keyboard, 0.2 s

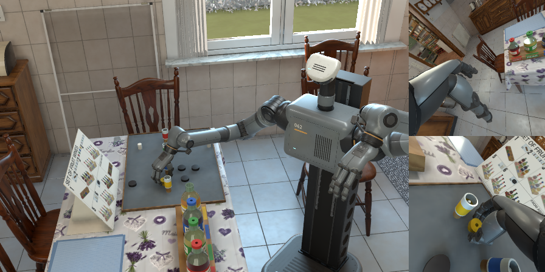R -243 1284 1690, 0 100 0, -80 0 -60, 36, tips 16 19 124, 26 72 125, 6 71 125, -13 40 66. L 392 862 1085, -1 100 0, 78 1 62, 96, tips 17 13 122, 29 -106 123, 6 -107 125, -18 -107 121. Base. Camera 1321, -2 53 85, 100 4 0

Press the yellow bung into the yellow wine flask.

R> x21 thumb 0 6 0 index 0 -2 0 middle 0 -1 0
